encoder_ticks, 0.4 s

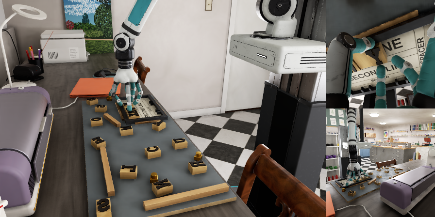R joints 22 52 97 2 32 137, 567 -199 45, 0 2 -100, -94 -33 0, 45, tips 0 -29 147, 107 -34 134, 17 23 146, -19 27 147, -105 -34 136. Torso joints 762. Base. Camera 622 858 436, -18 -91 -37, -98 19 1
2298,2643,3147,2068,2407,3607,45,0,-29,147,107,-34,134,17,23,146,-19,27,147,-105,-34,136,762,0,0,2048

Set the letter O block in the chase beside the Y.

2298,2634,3151,2068,2412,3607,50,0,-33,147,112,-37,130,20,26,147,-20,28,147,-112,-36,131,762,0,0,2048
